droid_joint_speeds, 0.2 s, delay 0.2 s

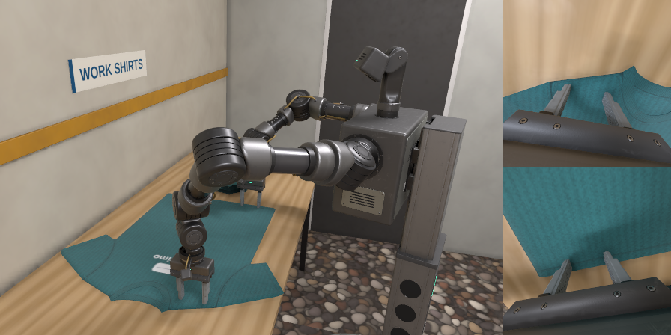R joints 96 2 -127 78 -55 13 -118, 566 -81 21, 0 0 -100, 96 28 0, 60. L joints -58 120 15 110 -41 0 56, 389 514 21, 0 0 -100, 96 28 0, 60. Torso joints 718. Base. Camera -197 1205 749, 48 -80 -35, -85 -52 3

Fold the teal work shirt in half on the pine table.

[-0.03, -0.01, -0.01, -0.01, 0.01, -0.02, 0.00, 0.45, -0.05, 0.01, 0.01, -0.03, 0.03, 0.00, -0.01, 0.45, 0.000, 0.000, 0.000, 0.00]
